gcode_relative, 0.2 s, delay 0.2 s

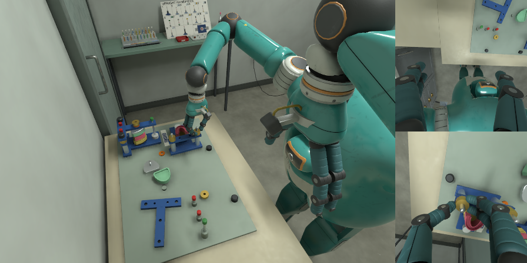R 372 -331 107, 1 0 -100, 95 32 1, 18, tips 0 -18 145, 12 17 146, -12 18 146. L 343 146 405, 0 0 -100, 0 -100 0, 126, tips 0 75 145, 12 -74 147, -12 -74 147. Base. Camera 565 336 707, -21 -72 -66, -95 30 -2

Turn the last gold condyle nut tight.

T1 G91 G1 X1.6 Y0.5 Z-0.1 A-0.4 B0.2 C-23.5 S3.3
